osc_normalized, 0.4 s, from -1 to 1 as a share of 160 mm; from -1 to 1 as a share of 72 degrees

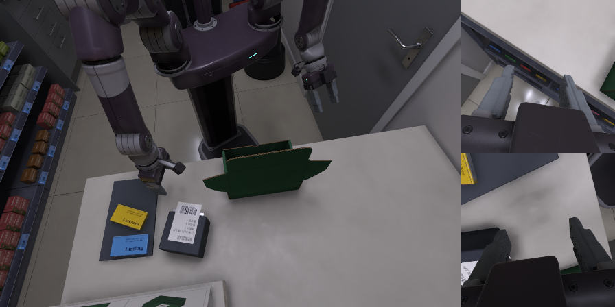R 354 -395 967, -1 -2 -100, -78 63 0, 78. L 420 192 993, 65 1 -76, 0 -100 -1, 60. Base. Camera 731 -316 1605, -46 19 -87, 51 85 -9

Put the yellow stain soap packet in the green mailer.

[0.034, -0.792, -0.108, 0.019, -0.020, -0.091, -0.87, 0.002, -0.003, -0.001, 0.000, 0.000, 0.000, -0.28, 0.000, 0.000, 0.000]
